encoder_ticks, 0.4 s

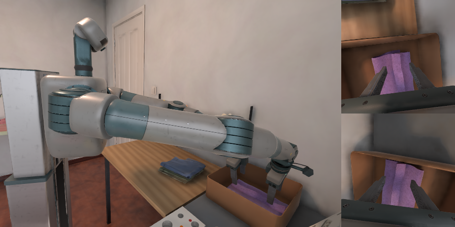R joints 86 24 -109 49 110 -52 -97, 856 -224 92, 27 24 -93, -85 -39 -35, 77. L joints 82 -12 -103 43 68 -78 -3, 783 -74 97, 34 24 -91, 83 38 41, 70. Torso joints 681. Base. Camera 219 -741 564, 26 95 -19, 97 -25 4
3025,2320,806,2601,3294,1461,950,77,2983,1910,871,2538,2820,1164,2016,70,681,0,0,2048

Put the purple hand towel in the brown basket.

3026,2321,806,2602,3294,1460,951,77,3045,1922,799,2728,2739,1116,2215,70,680,0,0,2048
